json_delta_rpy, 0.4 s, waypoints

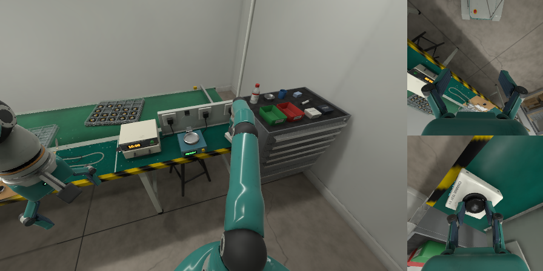R 279 -809 57, 1 -17 -99, 100 5 0, 42. L 433 -72 368, 0 0 -100, 0 100 0, 96. Camera 100 -72 725, 35 -64 -69, -88 -48 0

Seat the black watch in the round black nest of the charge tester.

{"right": {"position": {"x": 0.4, "y": 0.0, "z": -0.2}, "rotation": {"roll": 0.4, "pitch": 0.3, "yaw": 0.0}, "grip": 0.59}, "left": {"position": {"x": 0.2, "y": -0.3, "z": -0.1}}}
